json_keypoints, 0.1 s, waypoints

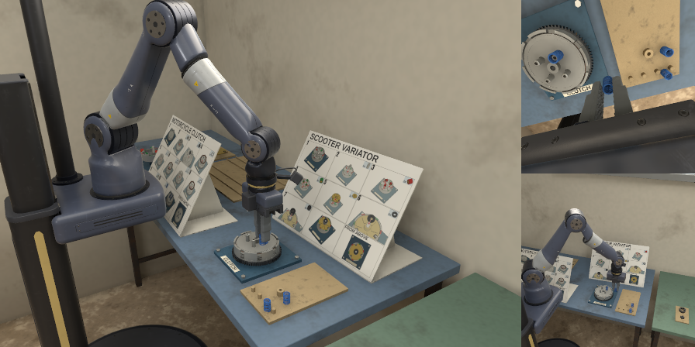R 294 -402 126, -1 0 -100, 0 -100 0, 16. Base. Camera -159 -1182 639, 47 80 -37, 86 -51 -2
{"arm": {"points": [294.5, -401.4, 246.3, 293.6, -384.3, 126.3, 293.6, -419.8, 126.4]}, "base": [0.0, 0.0, 0.000]}

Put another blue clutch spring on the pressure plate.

{"arm": {"points": [323.8, -337.1, 252.9, 324.2, -322.8, 132.9, 324.0, -351.3, 132.9]}, "base": [0.0, -0.2, 0.000]}
